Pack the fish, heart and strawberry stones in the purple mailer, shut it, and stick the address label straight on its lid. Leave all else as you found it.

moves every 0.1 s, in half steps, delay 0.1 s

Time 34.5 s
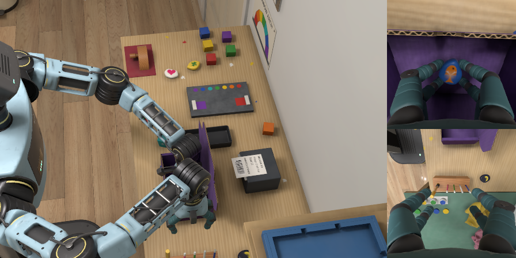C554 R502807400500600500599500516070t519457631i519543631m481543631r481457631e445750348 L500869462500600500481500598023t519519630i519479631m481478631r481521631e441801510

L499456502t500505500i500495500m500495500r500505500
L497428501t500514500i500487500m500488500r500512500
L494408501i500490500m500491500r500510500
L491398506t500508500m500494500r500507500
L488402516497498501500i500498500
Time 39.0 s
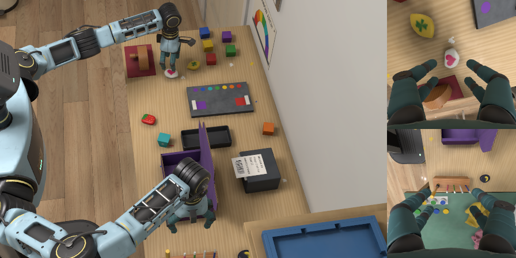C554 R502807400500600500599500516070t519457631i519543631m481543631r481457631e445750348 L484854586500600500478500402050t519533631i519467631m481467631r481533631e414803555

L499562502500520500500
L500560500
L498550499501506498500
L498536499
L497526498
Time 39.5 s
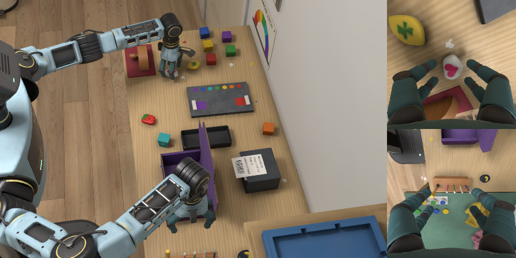C554 R502807400500600500599500516070t519457631i519543631m481543631r481457631e445750348 L484866587500600500468500405050t519533631i519467631m481467631r481533631e416805552

L497514498
hold
hold
hold
Lt500495500i500505500m500505500r500495500
L496500500
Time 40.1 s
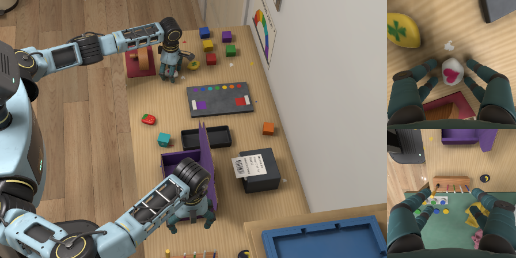C554 R502807400500600500599500516070t519457631i519543631m481543631r481457631e445750348 L484869587500600500468500405050t519533631i519467631m481466631r481533631e416806551

hold
Lt500496500i500505500m500505500r500495500
Lt500496500m500505500
Lt500496500i500505500m500505500r500496500
L497502498t500496500i500504500m500505500r500496500
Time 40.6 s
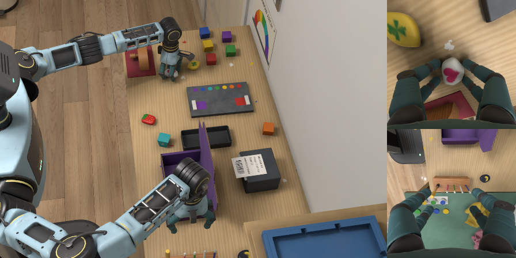C554 R502807400500600500599500516070t519457631i519543631m481543631r481457631e445750348 L484869587500600500468500405036t519526631i519474631m481472631r481528631e416806551

Lt500496500i500504500m500505500r500495500
Lt500496500i500504500m500505500
Lt500501500i500499500m500505500r500496500
Li500499500m500505500r500496500
Lm500505500r500496500
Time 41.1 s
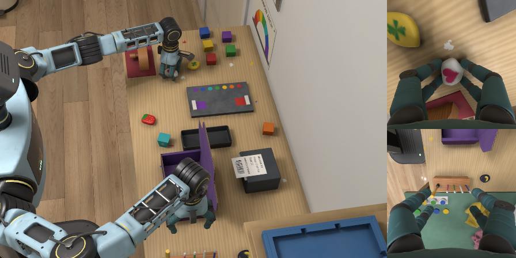C554 R502807400500600500599500516070t519457631i519543631m481543631r481457631e445750348 L484869587500600500468501405031t519523631i519477631m481476631r481524631e416806551

Lm500505500r500500501
L498498499t500498500i500504499m500504499r500497499
L498478499t500494499i500509498m500509497r500492498
L499450497t500491498i500514496m500513496r500487496
L499410494m500512496r500487496
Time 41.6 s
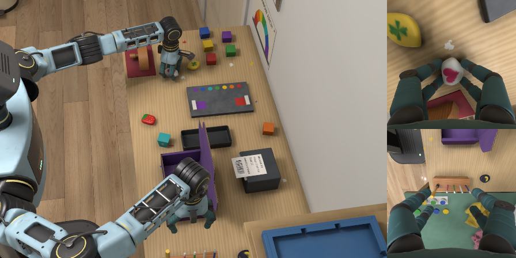C554 R502807400500600500599500516070t519457631i519543631m481543631r481457631e445750348 L484868587500600500467500405028t519523631i519478631m481479631r481523631e416806552

L498388485500504500500r500487496
L498398451500514500500
L501426413499524502500
L502452382499532502500e482514505
L498464369499536502500
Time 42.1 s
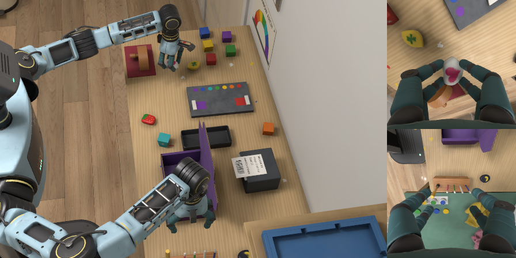C554 R502807400500600500599500516070t519457631i519543631m481543631r481457631e445750348 L485848577501600501459501409024t519520630i519480630m481482630r481522631e412804556

L496472365499536502500
L494478364497536501500e504512490
L496480362497534501500e508498495
L494484361497534501500e514482500
L496486362499534502500e525480495
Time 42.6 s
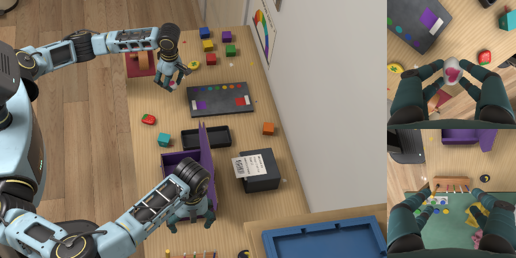C554 R502807400500600500599500516070t519457631i519543631m481543631r481457631e445750348 L484842547501600501435501424024t519520630i519480630m481482630r481522631e410807556

L497490363499534502500e536480485
L500492362497534501500e543488473
L503494362497536501500e549486467
L508496361497536501500e558490454
L514498362497536501500
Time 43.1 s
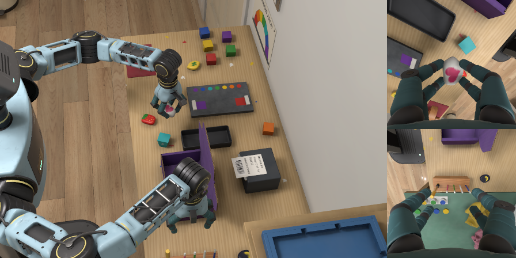C554 R502807400500600500599500516070t519457631i519543631m481543631r481457631e445750348 L485841517500600501417501444024t519520630i519481630m481482630r481522631e417803552

L524500366497536501500
L532504368498538499500
L544508376500538500500
L548512388500536500500
L541522417498528499500
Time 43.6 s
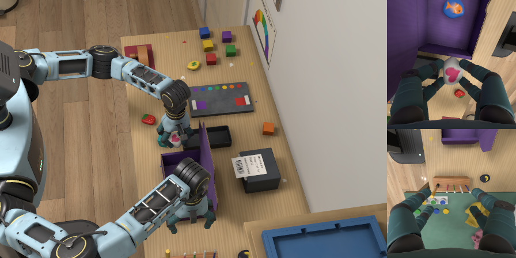C554 R502807400500600500599500516070t519457631i519543631m481543631r481457631e445750348 L492842487499600501405500469024t519520630i519481630m481482630r481522631e431803536

L527526446499520497500
L513522475
L505510492499504497500
hold
Li500509497m500508498r500487496
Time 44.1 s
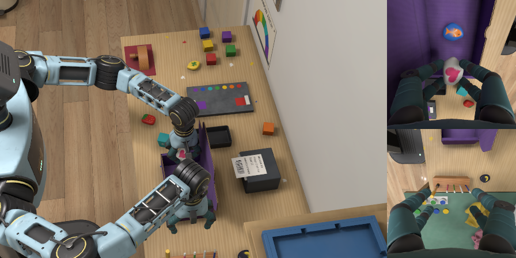C554 R502807400500600500599500516070t519457631i519543631m481543631r481457631e445750348 L497846478500600501402500480024t519520630i519481630m481482630r481522631e437802524

hold
L497502501
L497520501498502499500
L499542502500504500500
L498566503
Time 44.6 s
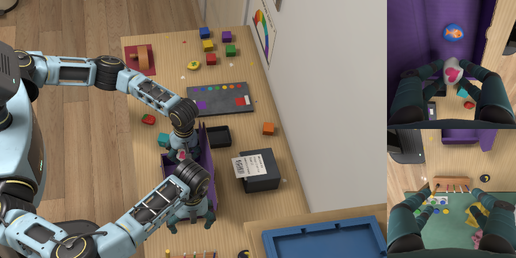C554 R502807400500600500599500516070t519457631i519543631m481543631r481457631e445750348 L497848477500600500402500481024t519520630i519480630m481481630r481521631e437803524

L499578502
L497578501e493522493
L497566501
L496550502
L498536503
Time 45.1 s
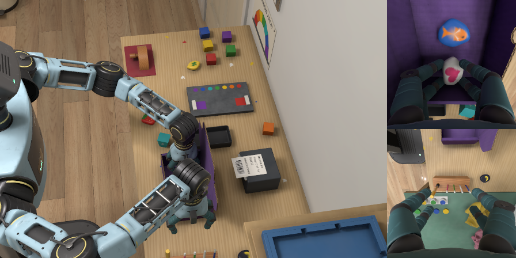C554 R502807400500600500599500516070t519457631i519543631m481543631r481457631e445750348 L497865477500600501402500482024t519520630i519480630m481481630r481521631e435808523

L497520501
L497508501
hold
hold
Lt500497499i500508498m500507498r500491497
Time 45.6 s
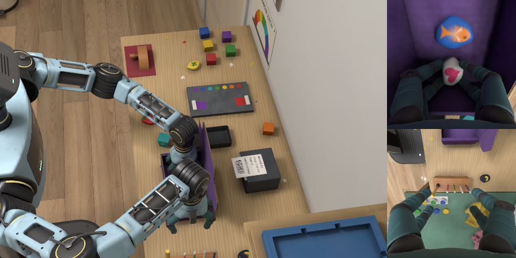C554 R502807400500600500599500516070t519457631i519543631m481543631r481457631e445750348 L497868478500600501402500482024t519520630i519480630m481481631r481521630e435809522

L497498501t500499499i500503499m500502499r500497499
L497480501t500501500i500499500m500499500r500501500
L497456501t500503500i500497500m500497500r500503500
L497420501t500505500i500495500m500495500r500505500
L493396503498498499500t500513501i500488500m500486500r500512500
L480396516500486500500
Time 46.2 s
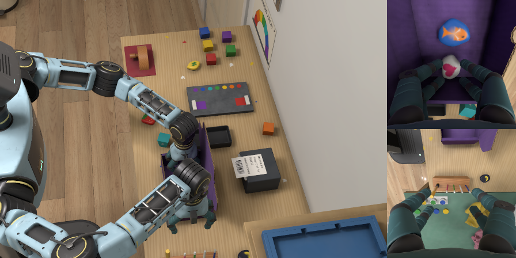C554 R502807400500600500599500516070t519457631i519543631m481543631r481457631e445750348 L497861478500600500402500482030t519523630i519477630m481478631r481524630e435807523

L462412533500472500500
L443444563500460500500
L431470586499452502500e447504590
L427490603499450502500i500498501r500501501e438492601
L427498610501452503500e429484600
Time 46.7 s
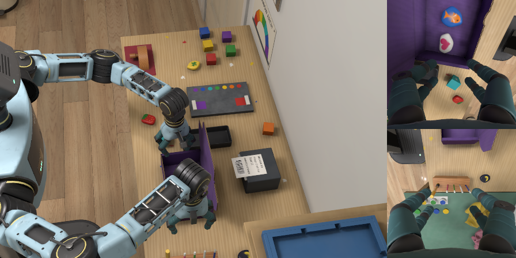C554 R502807400500600500599500516070t519457631i519543631m481543631r481457631e445750348 L489844487501600500408501462051t519534631i519467630m481466631r481534630e431805536

L431504612501454503500
L432508613501456503500
L434510615501456503500
L437512614501454503500
L441514612499448502500
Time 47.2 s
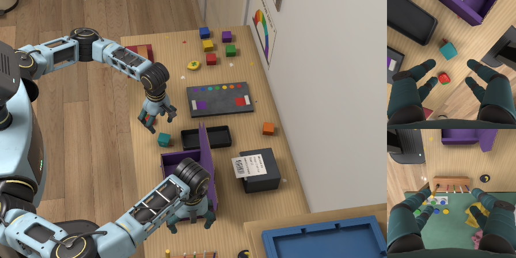C554 R502807400500600500599500516070t519457631i519543631m481543631r481457631e445750348 L473845514501600500429501429053t519534631i519465631m481466631r481535631e408802559

L445514605500444500500
L459512578502442501500
L474512548502444501500
L487524520501460503500
L496536507500478500500
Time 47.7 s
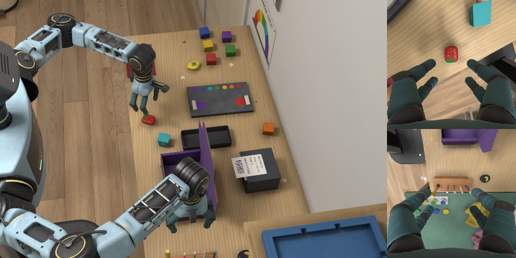C554 R502807400500600500599500516070t519457631i519543631m481543631r481457631e445750348 L464848532501600500461500408053t519534631i519465631m481466631r481535631e395798566

L497530501
hold
hold
L498500499
hold
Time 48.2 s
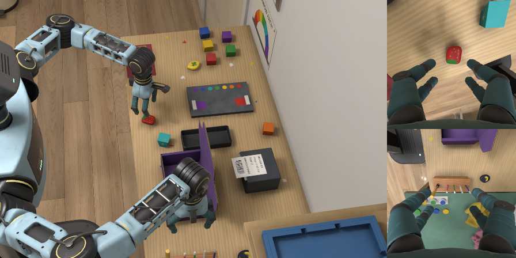C554 R502807400500600500599500516070t519457631i519543631m481543631r481457631e445750348 L463853533501600500471500404053t519534631i519465631m481466631r481535631e394799566

hold
hold
L499498497
hold
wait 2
L503510495500510500500
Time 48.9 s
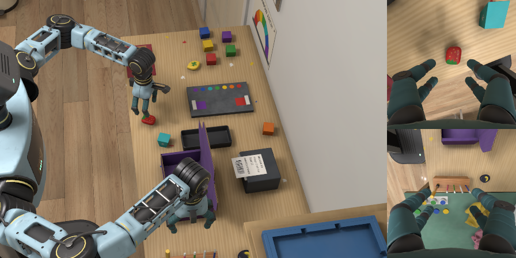C554 R502807400500600500599500516070t519457631i519543631m481543631r481457631e445750348 L464853533501600500470500404053t519534631i519465631m481466631r481535631e394799566

L508524491500520500500
L512546489500528500500
L514562490500528500500
L509564494500520500500
L503556495
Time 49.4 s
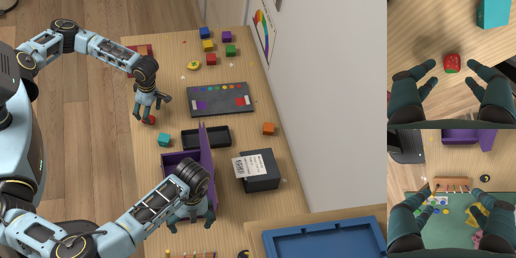C554 R502807400500600500599500516070t519457631i519543631m481543631r481457631e445750348 L466862531500600500456500410053t519534631i519465631m481466631r481535631e396803564

L498542499
L498528499e504504498
L498516499
hold
hold
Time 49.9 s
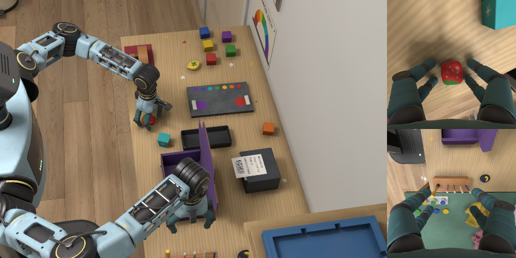C554 R502807400500600500599500516070t519457631i519543631m481543631r481457631e445750348 L466869531500600500453500412053t519534631i519465631m481466631r481535631e397805563

hold
L497502501t499495500i500505500m500505500r500495500
hold
Lt500495500
L497502501t500495500i500505500m500505500r500495500
Lt500495500i500505500m500505500r500495500
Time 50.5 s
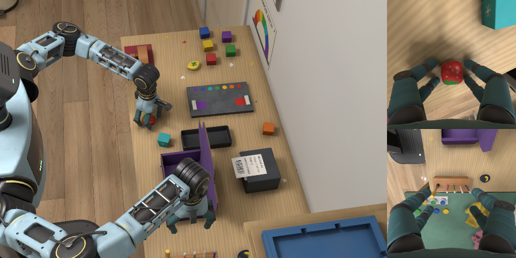C554 R502807400500600500599500516070t519457631i519543631m481543631r481457631e445750348 L466869531500600500453500412045t518529631i519468631m481470631r481533631e397805563

Lt500495500i500505500r500495500
L497504501t500495500i500505500m500504500r500495500
Lt500496500i500505500m500504500r500495500
Lt500495500i500505500m500504500r500495500
Lt500501500i500505500m500499500r500495500
